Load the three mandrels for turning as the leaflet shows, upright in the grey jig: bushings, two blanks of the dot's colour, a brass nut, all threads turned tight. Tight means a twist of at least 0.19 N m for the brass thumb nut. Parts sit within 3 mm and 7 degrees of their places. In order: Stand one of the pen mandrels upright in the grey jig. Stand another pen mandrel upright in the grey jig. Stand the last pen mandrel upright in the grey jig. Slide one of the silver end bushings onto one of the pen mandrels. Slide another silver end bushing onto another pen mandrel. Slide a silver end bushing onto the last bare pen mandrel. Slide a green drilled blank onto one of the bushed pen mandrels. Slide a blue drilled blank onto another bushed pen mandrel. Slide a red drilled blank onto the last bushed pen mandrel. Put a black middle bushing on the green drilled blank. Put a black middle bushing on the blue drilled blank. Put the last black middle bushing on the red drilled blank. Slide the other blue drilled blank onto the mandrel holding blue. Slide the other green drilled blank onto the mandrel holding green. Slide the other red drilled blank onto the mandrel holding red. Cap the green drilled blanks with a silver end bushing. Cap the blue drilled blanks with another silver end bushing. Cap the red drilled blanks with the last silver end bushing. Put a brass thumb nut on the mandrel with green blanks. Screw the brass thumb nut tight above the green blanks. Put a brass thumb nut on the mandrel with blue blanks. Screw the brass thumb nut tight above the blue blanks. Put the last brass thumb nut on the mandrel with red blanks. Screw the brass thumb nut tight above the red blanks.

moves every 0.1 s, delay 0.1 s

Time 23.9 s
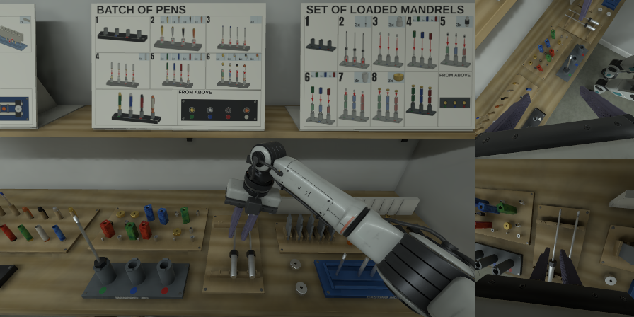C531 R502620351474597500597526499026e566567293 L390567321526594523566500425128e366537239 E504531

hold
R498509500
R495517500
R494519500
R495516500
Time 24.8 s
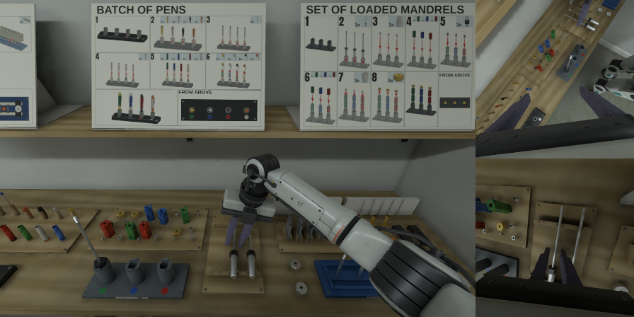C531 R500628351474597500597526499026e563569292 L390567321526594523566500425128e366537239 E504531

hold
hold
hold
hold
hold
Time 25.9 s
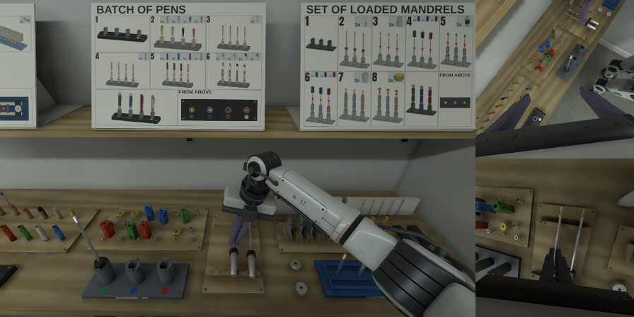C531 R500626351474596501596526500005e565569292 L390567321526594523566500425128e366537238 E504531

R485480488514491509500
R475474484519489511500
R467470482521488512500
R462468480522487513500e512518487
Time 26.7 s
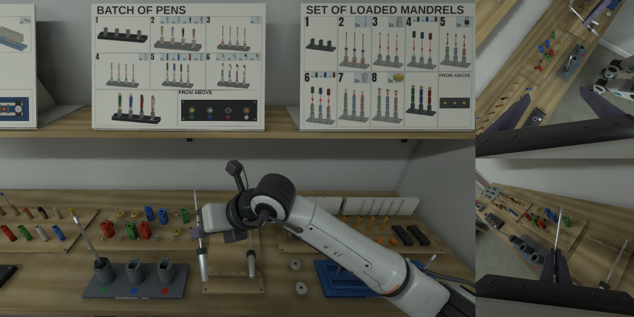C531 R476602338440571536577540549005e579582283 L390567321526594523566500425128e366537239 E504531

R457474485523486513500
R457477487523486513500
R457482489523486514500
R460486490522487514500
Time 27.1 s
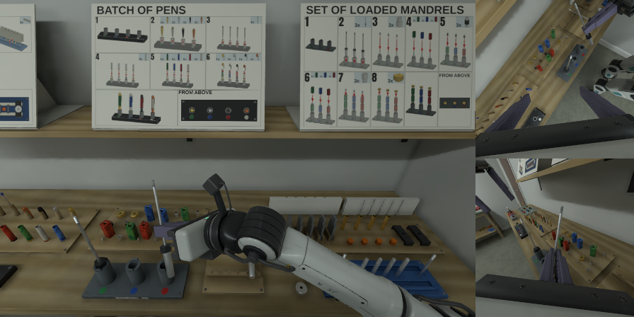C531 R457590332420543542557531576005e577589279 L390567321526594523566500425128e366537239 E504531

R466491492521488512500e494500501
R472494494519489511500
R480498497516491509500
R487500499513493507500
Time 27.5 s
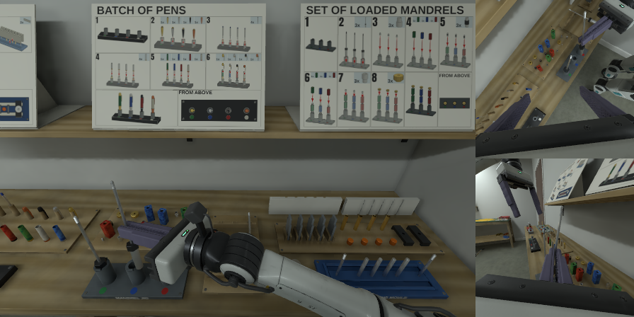C531 R443586329408517536539515591005e574590278 L390567321526594523566500425128e366537239 E504531

R493501500509494505500
R498501501506496503500
R501501501504498502500
hold
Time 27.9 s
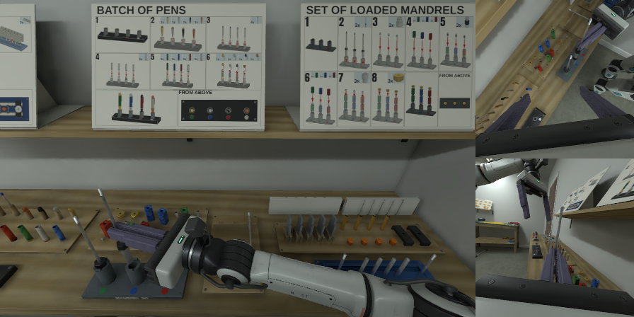C531 R438586328404501528528502596005e574582284 L390567321526594523566500425128e366537238 E504531

R500500501500500500500
hold
hold
hold
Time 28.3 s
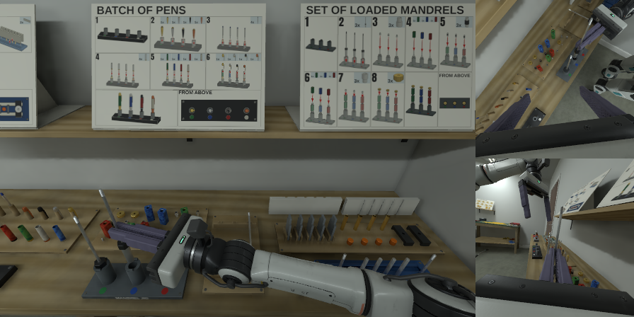C531 R438586328404500527527500596005e574580285 L390567321526594523566500425128e366537238 E504531

R500504499
R500508499
R500512500
R500514500
R500519500
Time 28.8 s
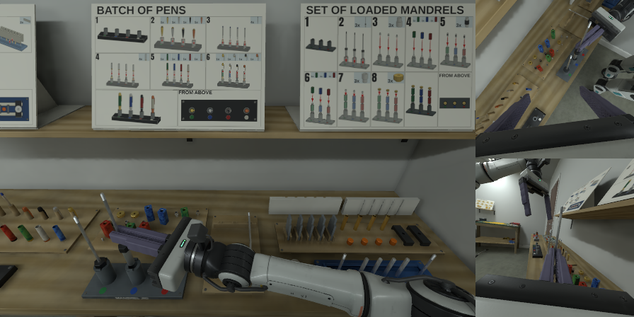C531 R438590328404500527527500596005e573581285 L390567321526594523566500425128e366537238 E504531

R500523500
R500524500
R500521500
R500517500
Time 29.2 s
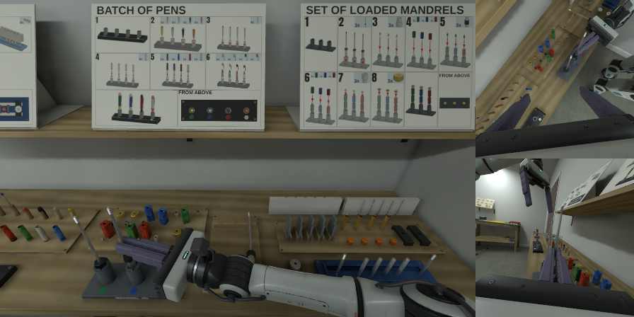C531 R438599328404500527527500596005e572583284 L390567321526594523566500425128e366537239 E504531

R500512500
R500506500
hold
hold
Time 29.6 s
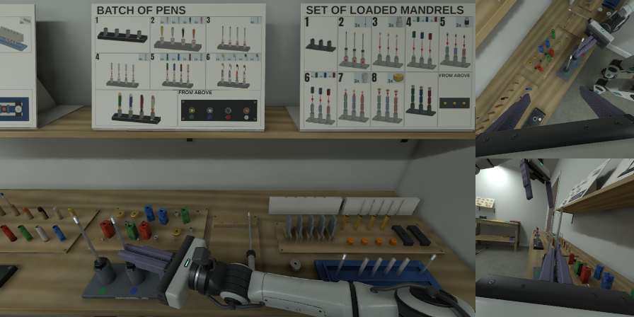C531 R438604328404499527527500596005e570583284 L390567321526594523566500425128e366537239 E504531

R500503500500500500521
hold
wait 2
R499500500500500500500
hold
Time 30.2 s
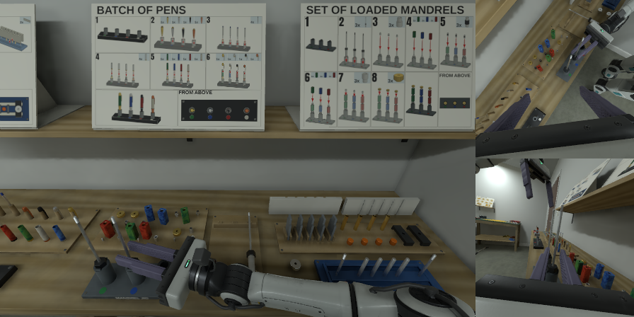C531 R438605328404500527527500596026e570584284 L390567321526594523566500425128e366537238 E504531

R506497499
R516494496
R521494495498501499500
R517497497495502497500
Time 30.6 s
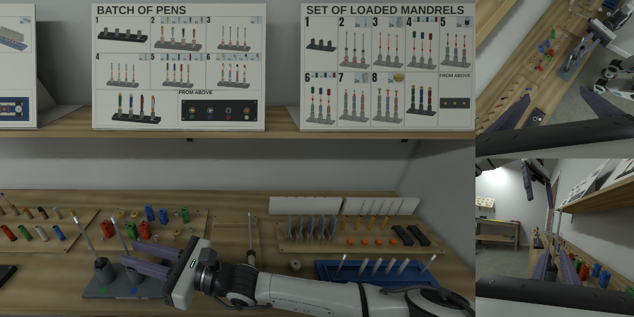C531 R441604327404500527527500596026e574584283 L390567321526594523566500425128e366537238 E504531

R515501503491505495500
R519505507486508492500
R529508512482511490500e512527472
R539512517478513488500e512519478
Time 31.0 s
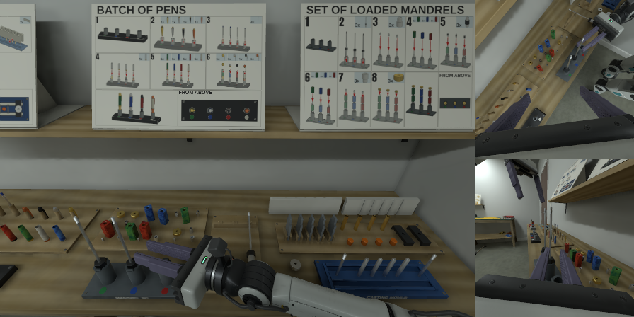C531 R451604328407515534536513592026e581590276 L390567321526594523566500425128e366537238 E504531

R546515520476514486500
R549515520475514485500
R551514519475515485500
R552513518475515486500
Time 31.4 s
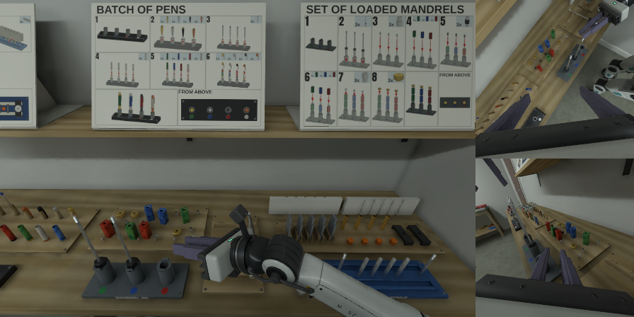C531 R471610337422547542559534573026e587593271 L390567321526594523566500425128e366537239 E504531

R552514518475514486500
R551513518474514485500
R549511516474514485500
R546510515475514485500
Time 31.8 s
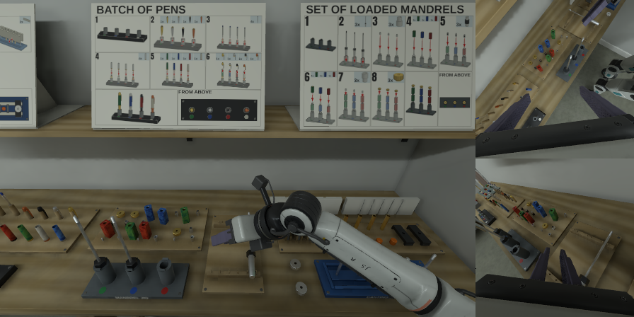C531 R494615344443576533580541543026e590584277 L390567321526594523566500425128e366537239 E504531

R540509513477513486500
R532508511480512488500
R524506509483510489500
R517505506485508491500
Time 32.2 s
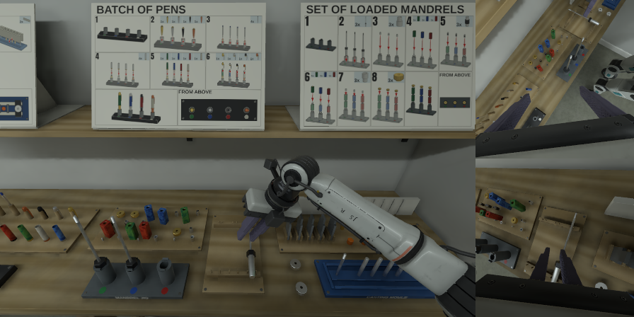C531 R510619350464592513593535513026e585574286 L390567321525594523566500425128e366537239 E504531

R511503504489507493500
R506502503492505494500
R502501501495503496500
hold
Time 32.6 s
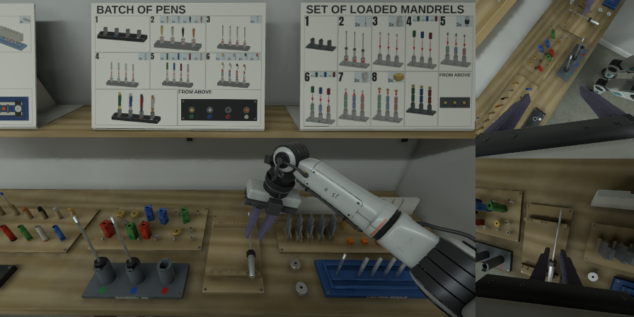C531 R514620351474596500596526500026e577567291 L390567321525594523566500425128e366537239 E504531

hold
hold
hold
hold
R498508500
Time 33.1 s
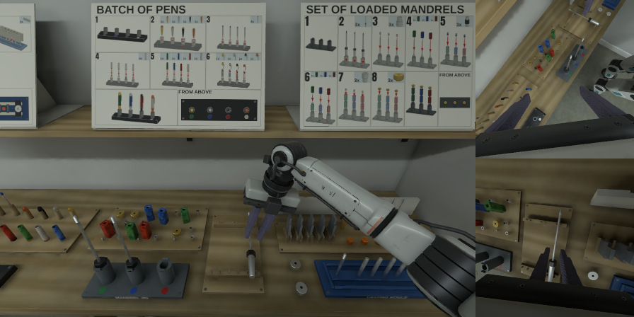C531 R514620351474597500597526499026e576567292 L390567321526594523566500425128e366537239 E504531

R496516500
R494519500
R495517501
R497510501
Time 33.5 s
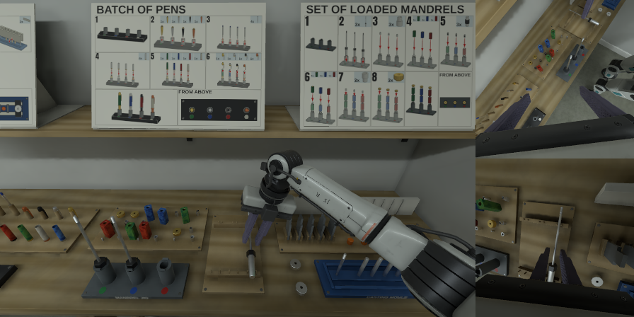C531 R512627351474597500597526499026e574569291 L390567321526594523566500425128e366537239 E504531

hold
hold
R500500500500500500474
hold
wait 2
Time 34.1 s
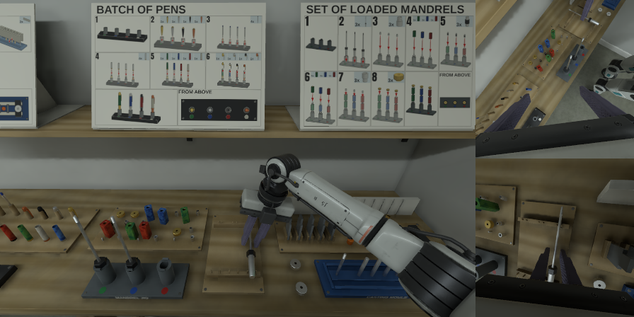C531 R512628351474597500597526499026e573570291 L390567321526594523566500425128e366537239 E504531

hold
hold
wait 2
R500492500
R500485499502499501500
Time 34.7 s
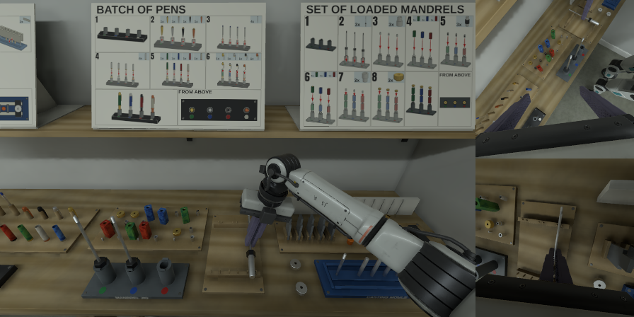C531 R511628351474597500597526499005e573569291 L390567321526594523566500425128e366537239 E504531

R498485499505497503500
R496489498509495506500
R490488496514492509500
R483483494518490511500
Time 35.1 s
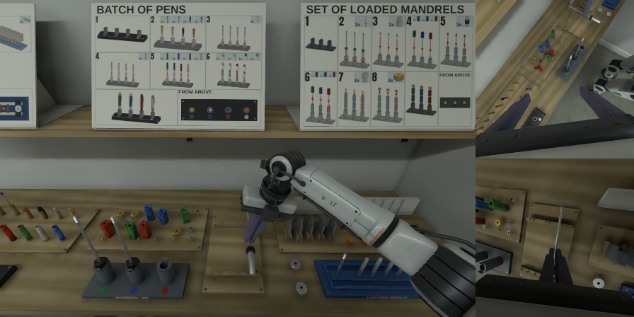C531 R510623351470595507595530506005e579570290 L390567321526594523566500425128e366537239 E504531

R474477491520488512500
R468474488522486513500
R463471485523486513500
R460469483523487514500
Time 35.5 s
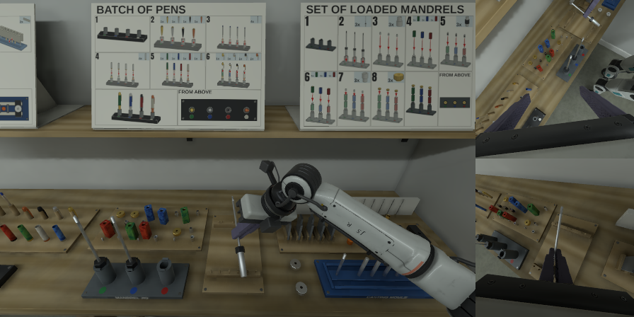C531 R502615348454585525588539529005e589577283 L390567321526594523566500425128e366537239 E504531

R458468482523486514500
R457469481523486514500
R457470480523486513500
R458471480523486513500
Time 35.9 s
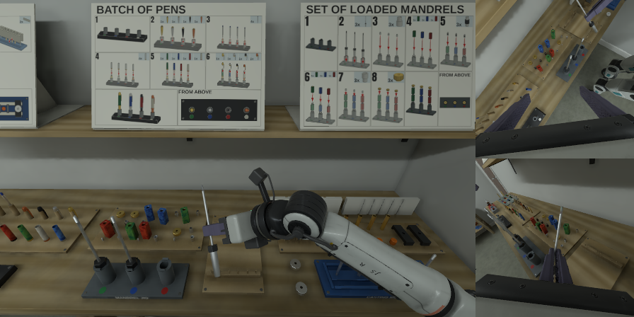C531 R482600339430558541568538563005e592584276 L390567321526594523566500425128e366537239 E504531

R461475481523486514500
R465479483522486514500
R471484486521487512500
R476488489519489511500e503486510
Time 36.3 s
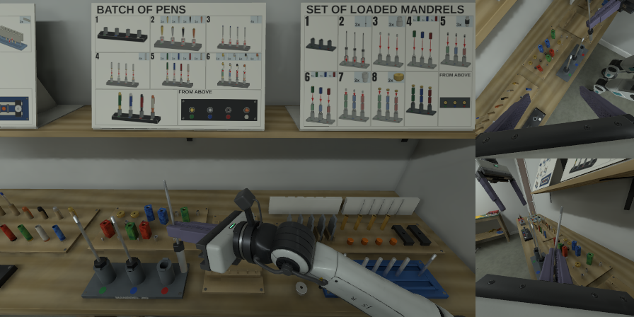C531 R465589331412527539546523586005e589590273 L390567321526594523566500425128e366537239 E504531

R483492492516490510500e508471521
R490496496513492508500e509454530
R496500500509495505500e505449531
R501501502507497503500e499455525
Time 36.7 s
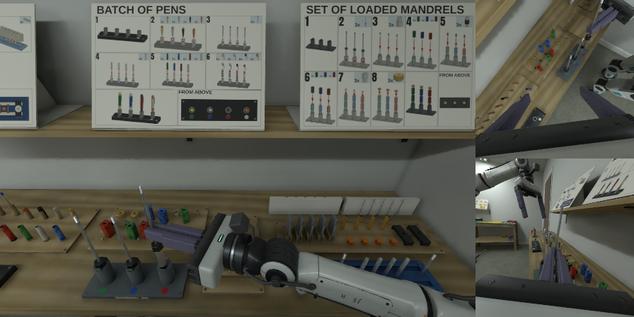C531 R456586327405505530530505595005e591580280 L390567321526594523566500425128e366537239 E504531

hold
R501499501501499500500
hold
hold
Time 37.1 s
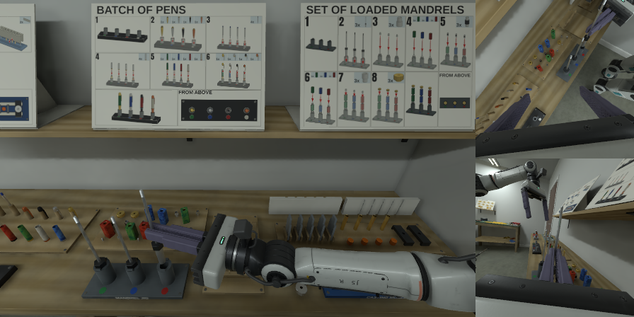C531 R457586327404500527527500596005e591567287 L390567321526594523566500425128e366537238 E504531

hold
R500504500
R500509500500500501500
R500512500
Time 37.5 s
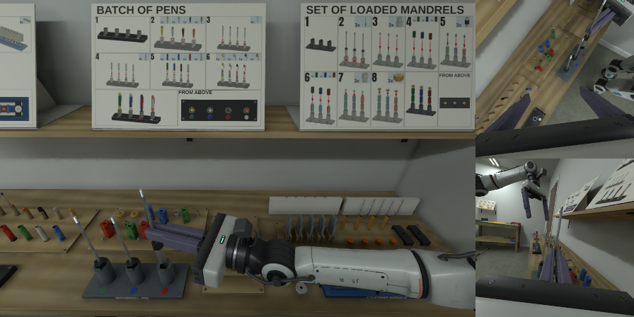C531 R457587328404500527527500596005e591567287 L390567321526594523566500425128e366537239 E504531

R499514499
R500519499
R500524500
R500523501
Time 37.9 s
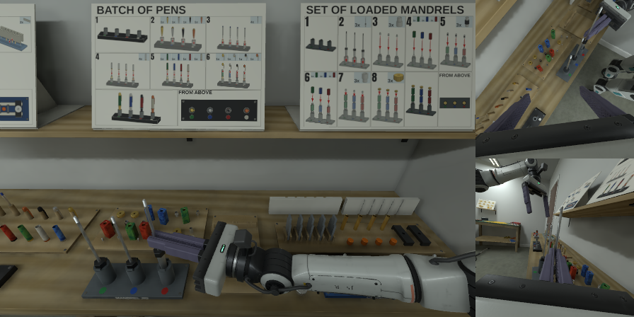C531 R457592327404500527527500596005e589569287 L390567321526594523566500425128e366537239 E504531

R500520500
R499517500
R499512500
R499506500
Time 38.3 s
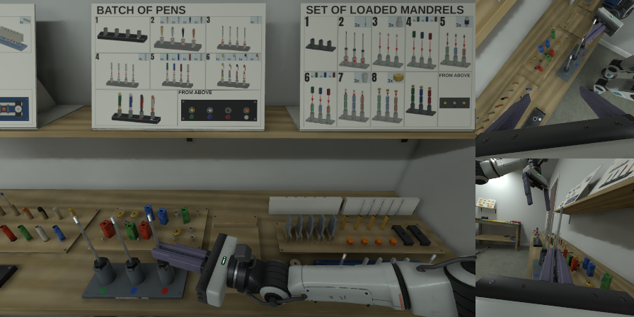C531 R457603328404500527527500596005e586571287 L390567321526594523566500425128e366537239 E504531

hold
hold
R500500500
hold
hold
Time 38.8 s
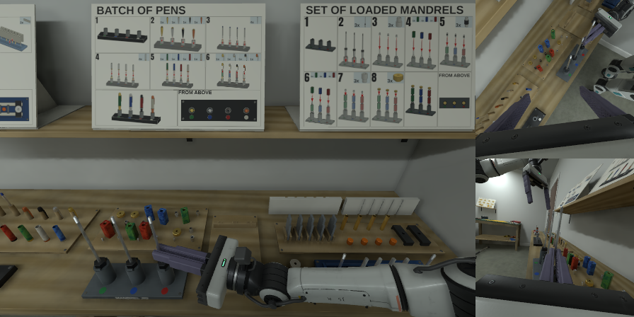C531 R457604328404499527527500596005e586572287 L390567321526594523566500425128e366537239 E504531

hold
R499500500500500500521
R499501500
R499503500
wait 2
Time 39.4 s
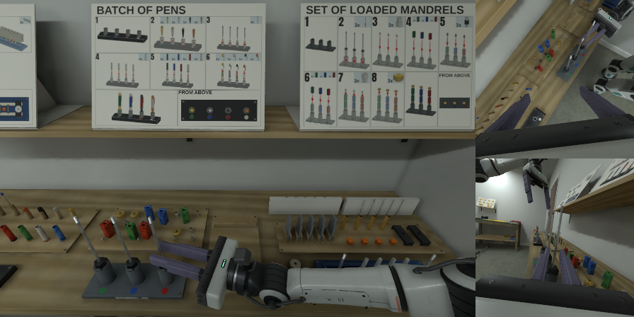C531 R457604327404500527527500596026e586572287 L390567321526594523566500425128e366537239 E504531

hold
R501500500 L501500501500500500460
R508497498 L509505507501497500460
R518493495500500500540 L519512516501493500460
R528486493500500499540 L529517524503487500460
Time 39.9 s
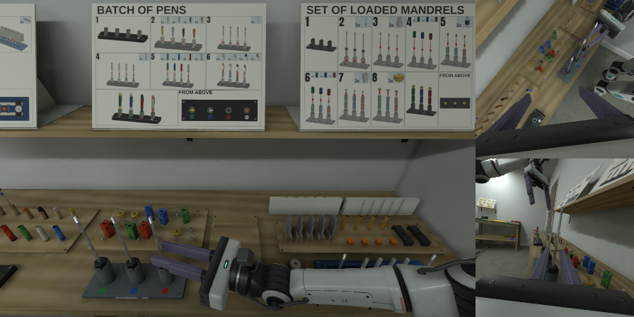C531 R459604327404500527527500596026e587572287 L392569323525594525569501428113e366537239 E504531

R533481492500500499540 L535520530504482499460
R539482492499500496540 L539521533505477499460
R544487493497501493540 L540521534506473499460
R548491493497501491537 L541519533507472499500
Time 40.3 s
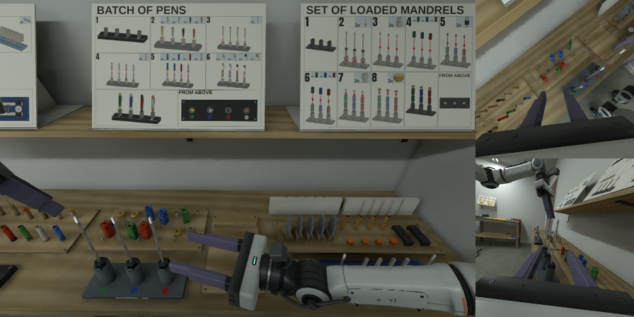C531 R475596324404505528528500596066e602565283 L408578337516592536587504451033e367535245 E504531

R550492493497501490500 L541518531508472499500
R550492493496501490500 L541518531508471499500e519483544
R550492493496501490500 L541519531507471499500
R547492494497501490500 L542519532507472499500
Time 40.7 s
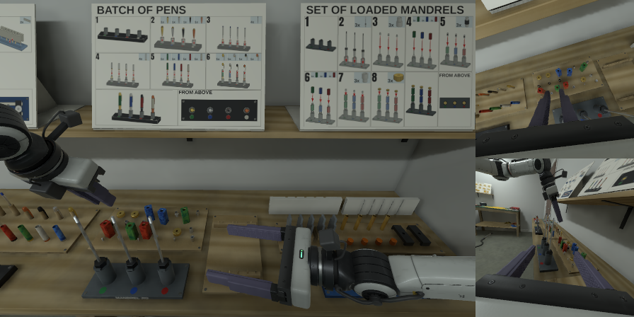C531 R496593320406520529530500595099e619547274 L425586350498588548600506492023e373529261 E504531

R542493494497501491500 L544522532507472499500
R534495495497501493500 L544524533507474499500
R526497497498500494500 L543525533507476500500
R514499499 L542526533506478500500
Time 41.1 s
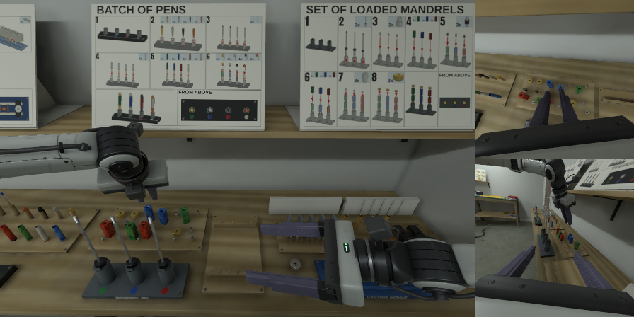C531 R513590318410532530532500595099e626527264 L444596364479583551594504533023e393526287 E504531

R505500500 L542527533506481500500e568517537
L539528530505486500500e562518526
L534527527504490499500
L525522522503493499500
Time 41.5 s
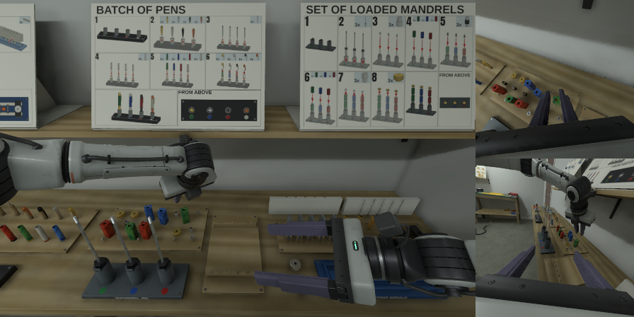C531 R516590318411534530531500595099e626522263 L460607376466580550584502554023e421533303 E504531

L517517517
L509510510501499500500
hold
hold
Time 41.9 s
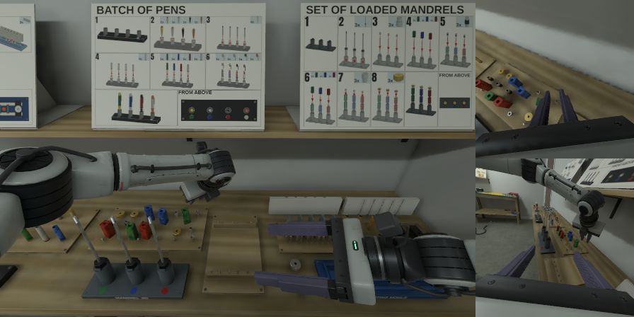C531 R516590318411534529531500595099e626522263 L468615383463579549580500560023e436540306 E504531

hold
hold
L500511500
L500522499
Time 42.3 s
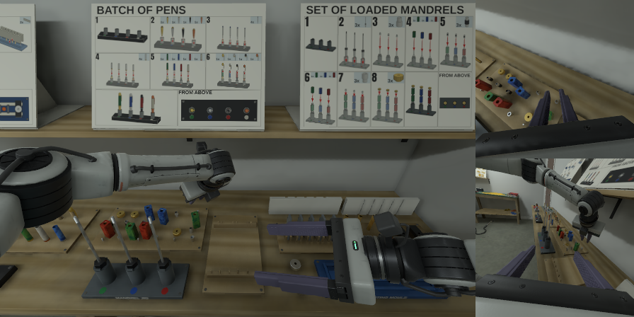C531 R516590318411534529531500595099e626522263 L468615383463579549580500560023e436540306 E504531

L500527499
L500524500
L500520500e506509500
L500515500500500500477
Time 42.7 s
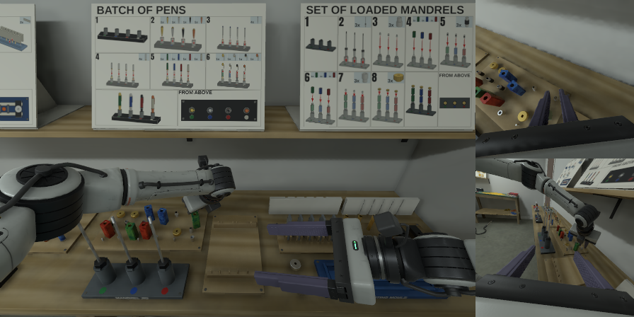C531 R516590318411534529531500595099e626522263 L468625383463579549580500560023e437546306 E504531

L501514499
L500515499
hold
hold
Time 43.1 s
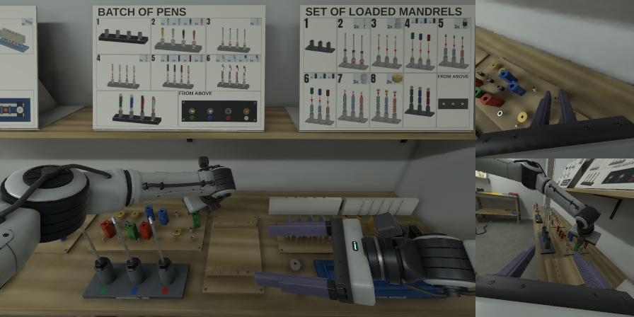C531 R516590318411534530531500595099e625523264 L467626384462578549580501560008e439547307 E504531

L504516498
hold
hold
hold
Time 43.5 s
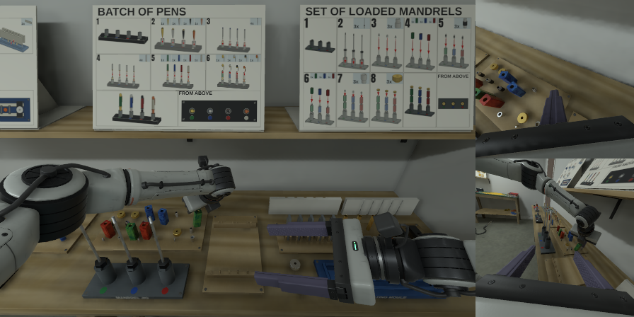C531 R516590318411534530531500595099e625523264 L468625384462578549580501560000e438547307 E504531

L502512497
L502509497
L501505498
L500501499
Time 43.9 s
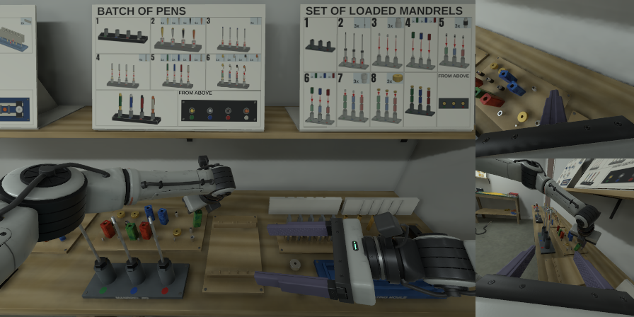C531 R516590318411534530531500595099e626523263 L468625384463579549580501560000e438546307 E504531

L500497500
L500492500501500500523
R500500500 L500486500
L500483500
